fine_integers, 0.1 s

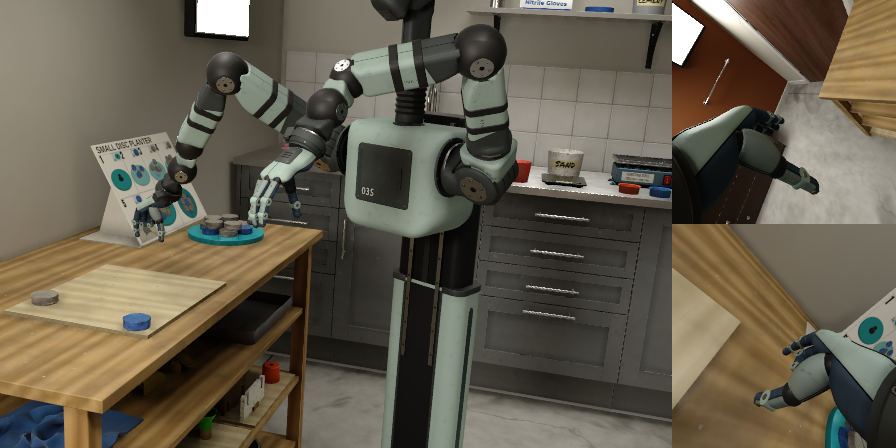R 328 -571 77, -1 1 -100, 24 -97 -1, 44, tips 13 0 104, 12 77 105, 6 36 62, -9 34 55. L 516 85 278, 0 0 -100, -100 0 0, 81, tips 13 10 103, 18 -89 104, 3 -89 105, -11 -90 102. Base. Camera 1334 951 549, -73 -65 -23, -68 73 6
32770,-57082,7657,-31096,-3813,183,4393,1280,20,10432,1231,7735,10531,553,3609,6183,-864,3362,5536,51580,8453,27796,-22209,22217,45,8060,1260,1028,10332,1775,-8899,10427,335,-8948,10526,-1056,-9014,10208,0,0,0

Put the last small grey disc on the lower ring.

37706,-55310,7446,-31004,-4628,71,4381,1276,32,10434,1234,7756,10530,555,3611,6194,-866,3361,5546,51557,8450,27801,-22208,22220,21,8060,1259,1027,10332,1776,-8899,10427,335,-8948,10526,-1057,-9014,10209,1,0,2
